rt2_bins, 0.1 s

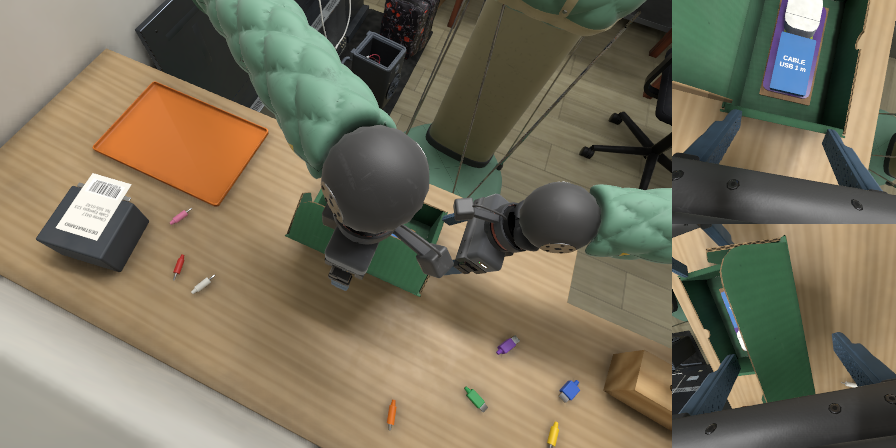R 827 -47 205, -12 -2 -99, 98 12 -12, 102. L 696 62 82, 5 -43 -90, -99 -13 0, 90. Base. Camera 1015 1 677, -38 -17 -91, -52 85 6

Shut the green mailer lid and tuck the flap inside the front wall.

0 121 127 122 128 129 128 26 128 128 128 128 128 128 47 128 128 128
